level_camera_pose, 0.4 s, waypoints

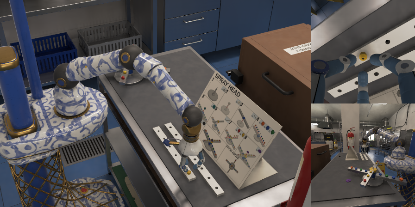R 129 1143 1080, 0 100 0, 60 0 80, 27, tips 0 -21 146, 19 10 146, -19 11 147. Base. Camera 1206, 0 61 79, 100 0 0
R532786520500600500560500580027t500500500i500500500m500500500 B500500500

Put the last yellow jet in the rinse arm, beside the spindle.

R532792520501600500560500580027m501500500
